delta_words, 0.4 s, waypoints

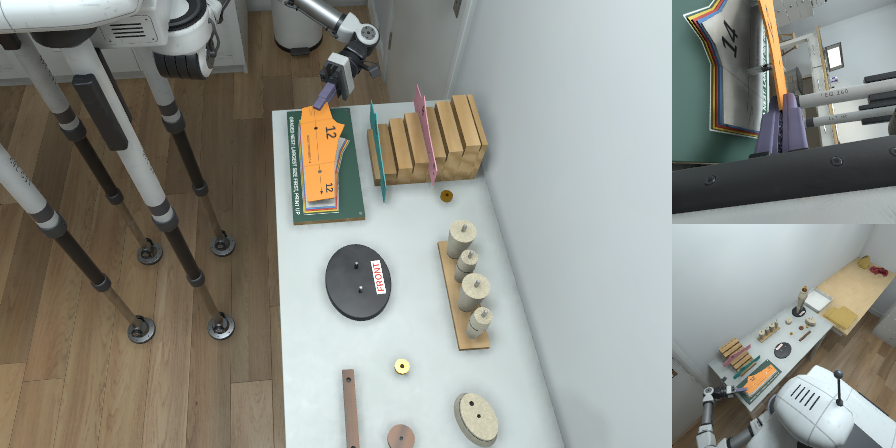R -34 941 907, -50 18 -85, -17 -98 -11, 1. Base. Camera 1010, 1 85 52, 100 -1 0

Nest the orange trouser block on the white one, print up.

R left 3 down 4 near 1 tipaway 0 close 1
